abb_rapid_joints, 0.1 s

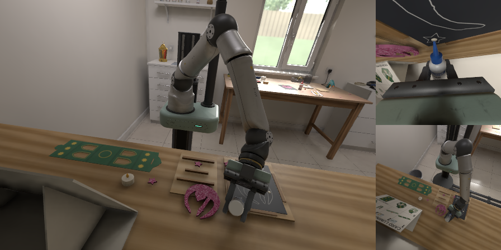R joints -32 47 5 99 -100 48 139, 653 249 41, 80 -29 -53, 34 94 0, 33. Torso joints 452. Base. Camera 951 149 422, -88 -10 -46, -15 99 7
MoveAbsJ [-32.2,46.8,4.9,99.2,-99.9,47.8,138.6], vmax, fine, tool0;
g_MoveTo 33.1;
Set_torso [451.9];
Set_base [0.0,0.0,0.0];

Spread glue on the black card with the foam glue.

MoveAbsJ [-32.3,46.2,5.0,99.5,-99.6,47.9,138.3], vmax, fine, tool0;
g_MoveTo 28.2;
